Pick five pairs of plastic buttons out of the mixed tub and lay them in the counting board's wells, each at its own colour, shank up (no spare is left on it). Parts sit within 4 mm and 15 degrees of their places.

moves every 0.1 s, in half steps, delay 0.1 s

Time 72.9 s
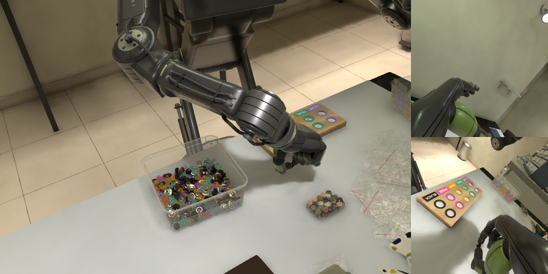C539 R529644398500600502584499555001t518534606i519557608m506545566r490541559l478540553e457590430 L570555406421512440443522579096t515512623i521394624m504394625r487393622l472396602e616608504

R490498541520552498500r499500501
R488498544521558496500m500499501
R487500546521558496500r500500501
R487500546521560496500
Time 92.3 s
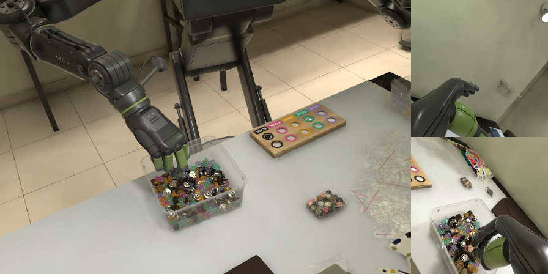C539 R469635394501600496577497436000t515538624i524552625m506554624r490542559l478540554e391579457 L569555406421512440443522579096t515512623i521394624m504394625r487393622l472396602e616608504

R575478502469442501500
R580478503474438501500e537506461
R583480505483436506500
R586484504489436510500
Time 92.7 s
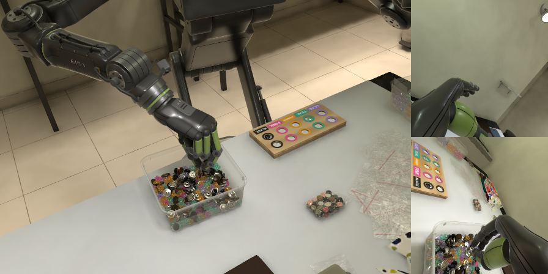C539 R486631393508596474597486478000t515538624i524552625m506554624r490541560l478540554e397581451 L569555406421512440443522579096t515512623i521394624m504394625r487393622l472396602e616608504

R587494510493434512500
R588504512496434511500
R590522513503436515500
R585536513512440519500
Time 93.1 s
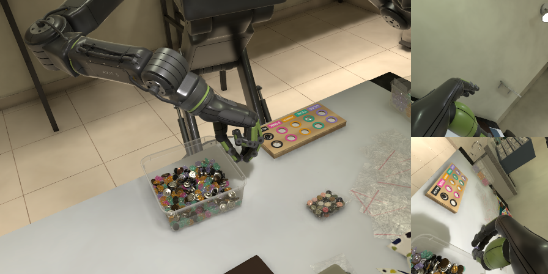C539 R506630394513596474596494527000t515538624i524552625m506554624r490541560l478540554e415584438 L569555406421512440443522579096t515512623i521394624m504394625r487393622l472396602e616608504

R578538513518444520500
R571536514522450522500
R556534512521462519500
R541534510515472514500
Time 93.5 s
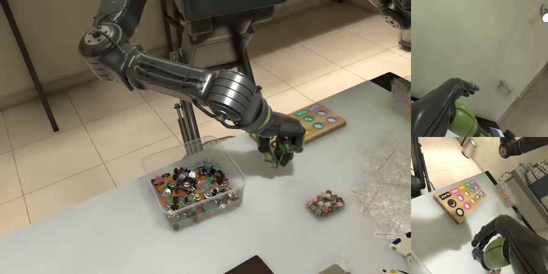C539 R523639398506599491577501564000t515538624i524552625m506554624r490541560l478540554e445586429 L570555406421512440443522579096t515512623i521394624m504394625r487393622l472396602e616608504

R519534507508484507500
R505530503502494504500
R497522501
R497512501
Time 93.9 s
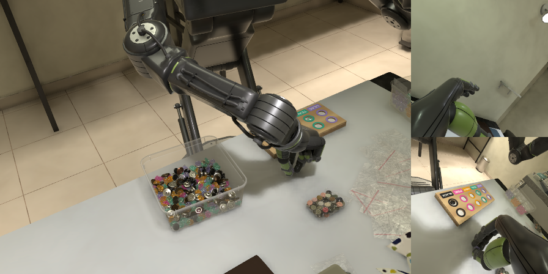C539 R529647400500600500566500575000t515538624i524552625m506554624r490541560l478540554e463587430 L570555406421512440443522579096t515512623i521394624m504394625r487393622l472396602e616608504

hold
hold
R497498501
hold
hold
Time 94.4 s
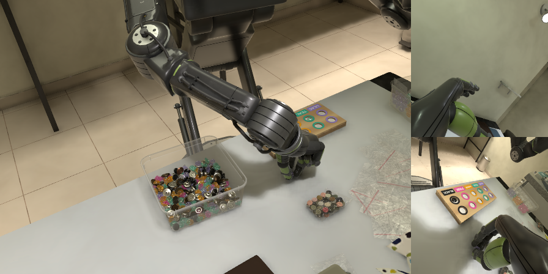C539 R529649400500600500567500575000t515538624i524552625m506554624r490541560l478540554e463588430 L570555406421512440443522579096t515512623i521394624m504394625r487393622l472396602e616608504

hold
hold
R497498501
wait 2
Rt501502500
Rt500501500i500499500
Rt500499500i500501500m500501500
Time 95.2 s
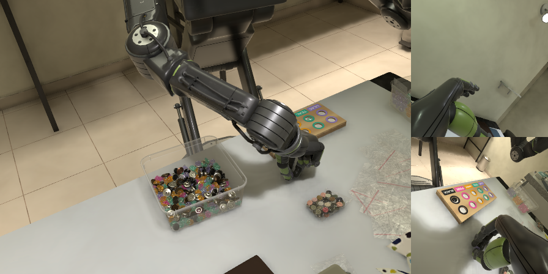C539 R529649400500600500567500574001t515537624i524552625m506554624r490541560l478540554e463588430 L570555406421512440443522579096t515512623i521394624m504394625r487393622l472396602e616608504

Rt500497500i500503500m500503500
Rt500495500i500505500m500505500
Rt500493500i500511500m500509500r500500502l500500502
Rl500499504
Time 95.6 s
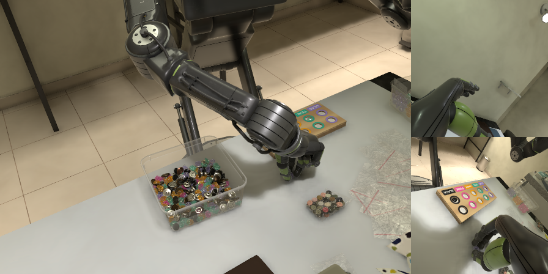C539 R529649400500600500567500574004t514535624i524554625m506556624r490541560l478540554e463588430 L570555406421512440443522579096t515512623i521394624m504394625r487393622l472396602e616608504

Rm500505501r500500502
Rr500500502l501499503
Rr500500502
Rm501501500r500500502
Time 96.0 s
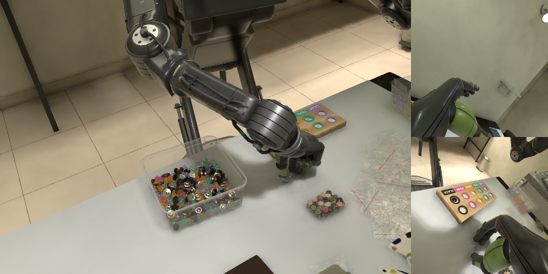C539 R529649400500600500567500575020t515529624i524564625m506564625r490541564l479539559e463588430 L570555406421512440443522579096t515512623i521394624m504394625r487393622l472396602e616608504

R496496502r500500502
hold
R497498501
hold
hold
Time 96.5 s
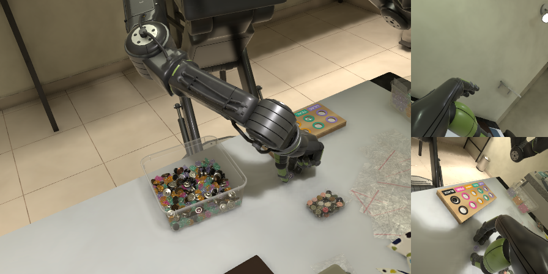C539 R528649400500600500567500574020t515529624i524564625m507565625r490541566l479539559e463588430 L570555406421512440443522579096t515512623i521394624m504394625r487393622l472396602e616608504

hold
R499496502
hold
R496490502
R496484502
R496476500e494484494
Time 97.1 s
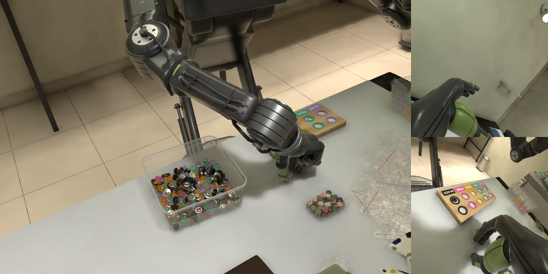C539 R528648400499600500567500574020t515529624i524564625m507565625r490541566l479539559e463588430 L570555406421512440443522579096t515512623i521394624m504394625r487393622l472396602e616608504

R493470496
R491466492
R490468494
R492478498
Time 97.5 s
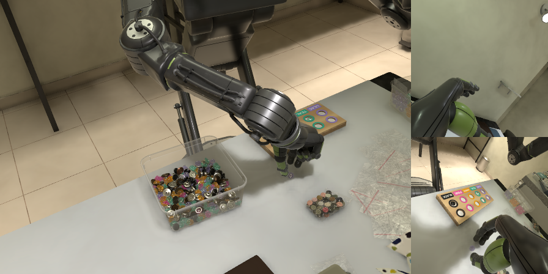C539 R528643399500600500567500575020t515529624i524564625m507565625r490541566l479539559e461584428 L570555406421512440443522579096t515512623i521394624m504394625r487393622l472396602e616608504

hold
hold
hold
R499498502
Re508518507
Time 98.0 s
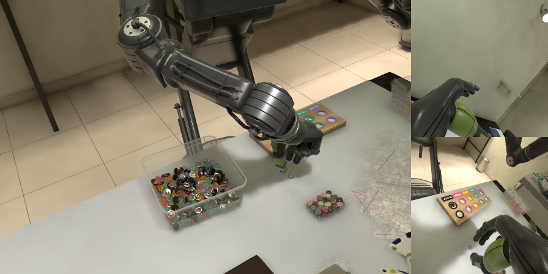C539 R527640398500600500567500574020t515529624i524564625m507565625r490541566l479539559e461583428 L570555406421512440443522579096t515512623i521394624m504394625r487393622l472396602e616608504

R499496502e512532512
R499498502e515534514
Re517530515
R499498502498500499500e520530514
